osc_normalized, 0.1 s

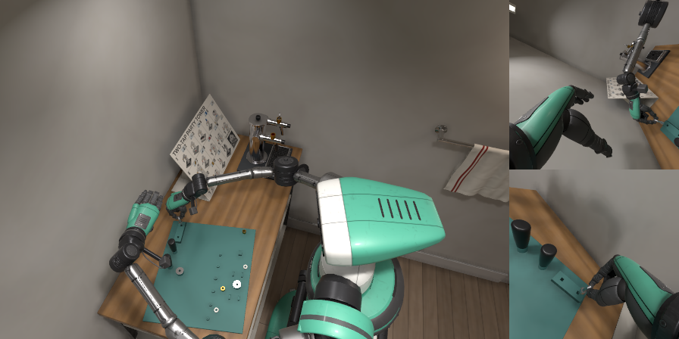R 677 -143 874, 0 0 -100, 94 33 0, 0, tips 15 38 125, 16 56 126, 7 44 67, -10 41 60, -21 40 54. L 642 30 1162, 42 -50 -76, 14 86 -49, 96, tips 15 12 123, 21 -106 124, 4 -106 125, -13 -107 122, -28 -104 102. Base. Camera 169 501 2084, 18 -62 -76, -95 -30 2

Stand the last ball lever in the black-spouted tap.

[-0.036, -0.059, 0.043, 0.000, 0.000, -0.014, 1.00, 0.000, 0.000, 0.000, 0.000, 0.000, 0.000, 0.000, 0.000, 0.000, 0.000, 0.000, 0.000, 0.000, 0.000, 0.000, 0.000, 0.000, 0.000, 0.000, 0.000, 0.000, -1.00, 0.000, 0.000, 0.000, 0.000, 0.000, 0.000, 0.000, 0.000, 0.000, 0.000, 0.000, 0.000, 0.000, 0.000, 0.000, 0.000, 0.000, 0.000]
